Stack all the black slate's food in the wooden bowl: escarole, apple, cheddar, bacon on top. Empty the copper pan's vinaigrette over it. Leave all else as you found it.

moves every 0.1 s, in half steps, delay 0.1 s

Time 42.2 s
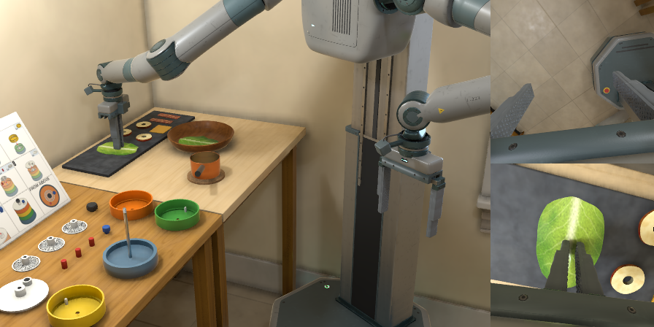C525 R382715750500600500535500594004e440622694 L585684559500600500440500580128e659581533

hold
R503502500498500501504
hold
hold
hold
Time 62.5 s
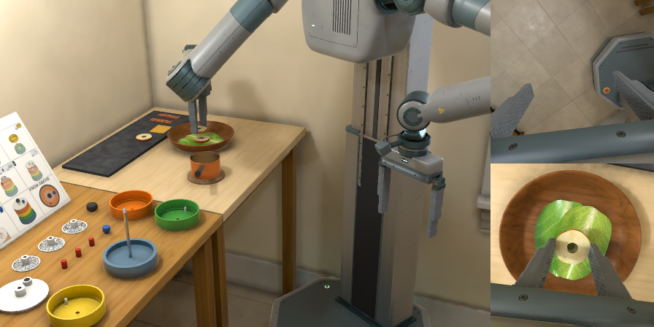C525 R453710763500600500542500591054e456635680 L586684559500600500440500580128e659581533

R506534498
hold
hold
hold
hold
hold
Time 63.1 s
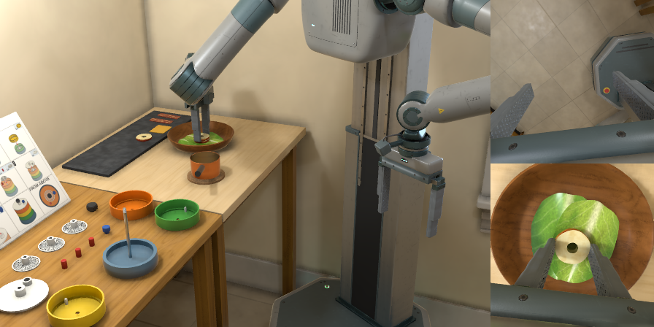C525 R454713763500600500542500591054e457636680 L585684559500600500440500580128e659581533

hold
R500500503
hold
R500500503
hold
hold
R500500503500500500515
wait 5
R494474502
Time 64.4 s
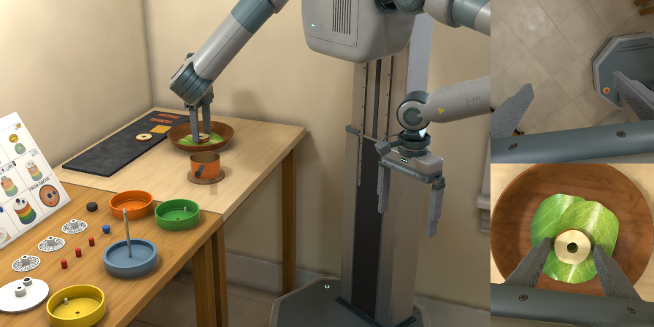C525 R454713763500600500542500591069e457636680 L585684559500600500440500580128e659581533

R481450504
R445436509
R410442515
R378460518
R360478520
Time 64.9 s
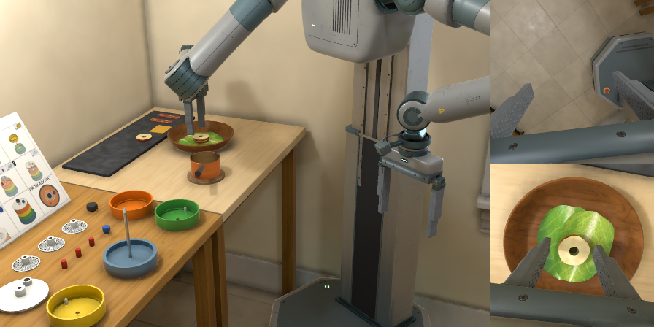C525 R445705765500600500542500591069e450630681 L586684559500600500440500580128e659581533

R353492521
R351498522
R355498519500500503500e456462548
R362500519
R382498517
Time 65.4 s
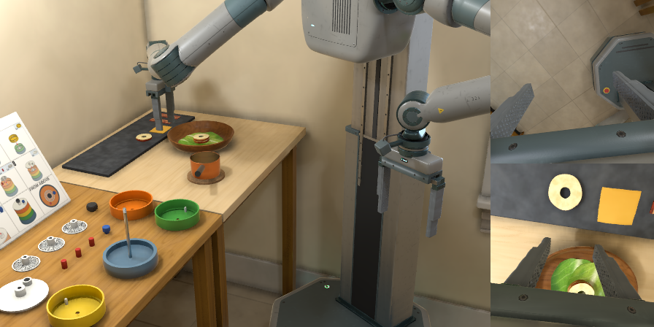C525 R416703768501600500542500591069e441622690 L585684559500600500440500580128e659581533

R407498514
R443498509
hold
hold
hold
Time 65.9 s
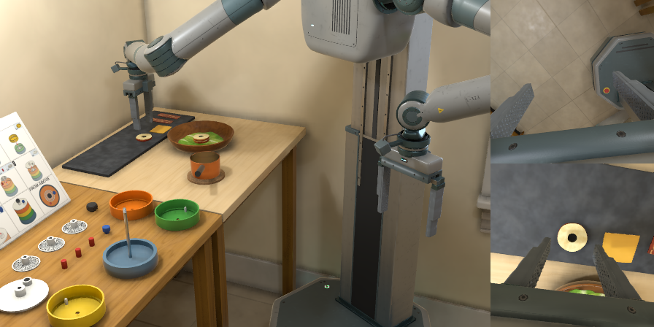C525 R402703770500600500542500591069e438620696 L585684559500600500440500580128e659581533

hold
hold
hold
R501522502
R504542502
R504558502
